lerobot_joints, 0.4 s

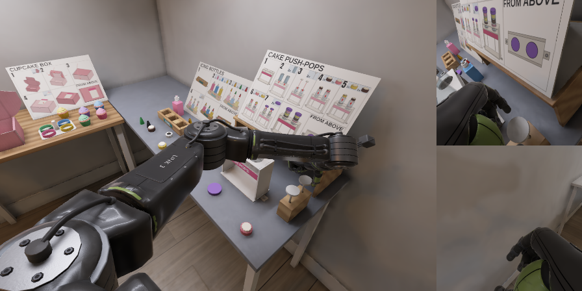R joints 42 78 -35 114 40 -77 117, 519 -453 1047, 57 20 -80, 32 -95 0, 26, tips 15 18 124, 15 75 126, 6 43 74, -10 40 66, -21 39 59. L joints 79 22 -86 76 43 -95 117, 624 163 929, 15 -9 -98, -49 -87 0, 33, tips 15 -13 124, 15 -80 125, 6 -43 75, -10 -40 66, -21 -38 60. Torso joints 432. Base. Head 42 38. Camera 88 56 1414, 59 53 -61, 67 -75 0
{"right_j1.pos": 42.4, "right_j2.pos": 78.2, "right_j3.pos": -35.4, "right_j4.pos": 114.3, "right_j5.pos": 39.9, "right_j6.pos": -77.4, "right_j7.pos": 116.6, "right_grip.pos": 27, "right_thumb_x.pos": 14.8, "right_thumb_y.pos": 18.4, "right_thumb_z.pos": 123.9, "right_index_x.pos": 15.1, "right_index_y.pos": 75.0, "right_index_z.pos": 125.8, "right_middle_x.pos": 6.5, "right_middle_y.pos": 43.4, "right_middle_z.pos": 74.1, "right_ring_x.pos": -9.9, "right_ring_y.pos": 40.4, "right_ring_z.pos": 65.9, "right_little_x.pos": -21.3, "right_little_y.pos": 38.9, "right_little_z.pos": 59.3, "left_j1.pos": 79.4, "left_j2.pos": 22.2, "left_j3.pos": -86.0, "left_j4.pos": 75.6, "left_j5.pos": 43.0, "left_j6.pos": -94.5, "left_j7.pos": 116.5, "left_grip.pos": 35, "left_thumb_x.pos": 15.1, "left_thumb_y.pos": -13.4, "left_thumb_z.pos": 124.2, "left_index_x.pos": 15.0, "left_index_y.pos": -79.6, "left_index_z.pos": 125.2, "left_middle_x.pos": 6.1, "left_middle_y.pos": -43.5, "left_middle_z.pos": 74.7, "left_ring_x.pos": -9.5, "left_ring_y.pos": -39.8, "left_ring_z.pos": 65.9, "left_little_x.pos": -21.4, "left_little_y.pos": -38.5, "left_little_z.pos": 59.5, "t1.pos": 431.8, "forward.pos": 0.0, "left.pos": 0.0, "turn_left.pos": 0.0, "pan.pos": 41.8, "tilt.pos": 37.7}

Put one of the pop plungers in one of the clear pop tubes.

{"right_j1.pos": 42.4, "right_j2.pos": 78.2, "right_j3.pos": -35.4, "right_j4.pos": 114.3, "right_j5.pos": 39.9, "right_j6.pos": -77.4, "right_j7.pos": 116.6, "right_grip.pos": 27, "right_thumb_x.pos": 14.6, "right_thumb_y.pos": 17.8, "right_thumb_z.pos": 123.6, "right_index_x.pos": 15.1, "right_index_y.pos": 74.9, "right_index_z.pos": 125.8, "right_middle_x.pos": 5.7, "right_middle_y.pos": 43.4, "right_middle_z.pos": 74.2, "right_ring_x.pos": -9.9, "right_ring_y.pos": 40.4, "right_ring_z.pos": 65.9, "right_little_x.pos": -21.0, "right_little_y.pos": 39.0, "right_little_z.pos": 59.4, "left_j1.pos": 77.7, "left_j2.pos": 21.7, "left_j3.pos": -86.4, "left_j4.pos": 74.3, "left_j5.pos": 41.6, "left_j6.pos": -92.8, "left_j7.pos": 117.1, "left_grip.pos": 36, "left_thumb_x.pos": 15.0, "left_thumb_y.pos": -12.5, "left_thumb_z.pos": 124.0, "left_index_x.pos": 14.8, "left_index_y.pos": -80.5, "left_index_z.pos": 125.2, "left_middle_x.pos": 6.3, "left_middle_y.pos": -43.9, "left_middle_z.pos": 74.3, "left_ring_x.pos": -9.6, "left_ring_y.pos": -39.8, "left_ring_z.pos": 66.0, "left_little_x.pos": -21.4, "left_little_y.pos": -39.1, "left_little_z.pos": 60.2, "t1.pos": 431.8, "forward.pos": 0.0, "left.pos": -0.1, "turn_left.pos": 0.0, "pan.pos": 41.7, "tilt.pos": 37.7}
